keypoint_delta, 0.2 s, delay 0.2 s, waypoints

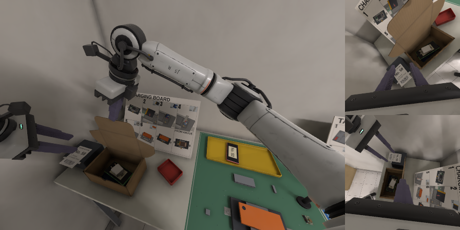R -212 241 334, -46 88 14, 29 0 96, 0. L -385 334 293, 17 85 50, 61 31 -73, 52. Base. Head -18 35. Camera 1383, 0 57 82, 100 0 0

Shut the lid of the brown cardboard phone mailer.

R489515470503502501504502501 L499501500502498501502498501 B500500500 E505500
